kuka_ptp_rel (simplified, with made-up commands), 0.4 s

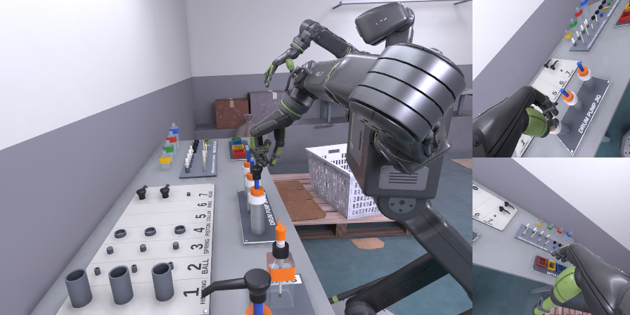R joints 21 118 23 113 117 -84 31, 327 -344 334, 0 0 -100, 100 0 0, 96, tips 15 -12 123, 21 106 124, 4 106 125, -13 107 122, -28 104 102. L joints 140 59 -107 141 91 -74 70, 338 163 180, 0 1 -100, -98 22 1, 3, tips 15 -38 124, 23 -56 125, 6 -56 125, -10 -40 66, -21 -39 59. Torso joints 341. Base. Camera 281 833 413, 20 -93 -31, -98 -19 -4

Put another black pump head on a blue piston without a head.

L: PTP_REL {A1 -4.11, A2 -1.76, A3 -1.06, A4 -6.81, A5 -3.00, A6 2.03, A7 -4.64}
L: GRIP(3.4)
